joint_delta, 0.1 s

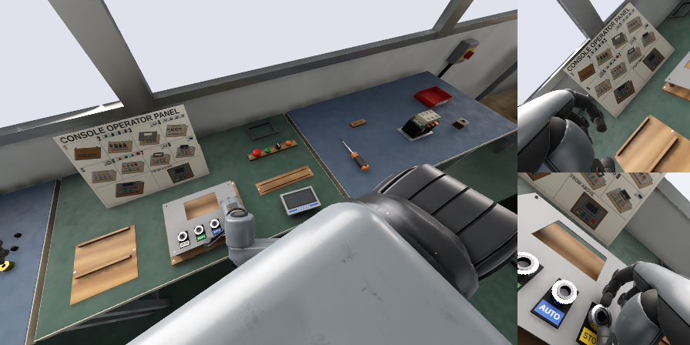R joints -11 28 -58 118 -31 -78 75, 355 -79 58, 1 -1 -100, 98 -20 1, 12, tips 14 27 108, 26 66 109, 6 45 64, -14 43 57. L joints 49 129 -72 138 109 -22 -9, 419 393 291, 0 0 -100, -91 42 0, 19, tips 18 -21 108, 26 -70 109, 6 -44 75, -13 -40 67. Torso joints 824. Base. Head -33 57. Camera 108 -38 716, 46 -29 -84, -54 -84 0

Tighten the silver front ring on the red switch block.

R519577494533562592416503t501497500i500502500m500500500r500500500 L497502506506488500515501t501500500i500500500m500500500r500500500 B500500500 E500500
